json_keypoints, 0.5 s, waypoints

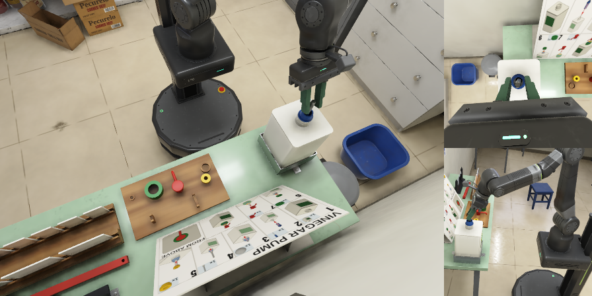R 597 107 1028, 41 3 -91, 5 -100 -1, 29. Camera 829 -269 1546, -38 21 -90, 42 91 4
{"arm": {"points": [547.5, 103.8, 1137.2, 595.3, 131.6, 1028.0, 598.0, 83.0, 1027.6]}}

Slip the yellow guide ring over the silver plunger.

{"arm": {"points": [523.8, 94.5, 1181.5, 571.9, 121.8, 1072.3, 574.4, 73.5, 1072.0]}}
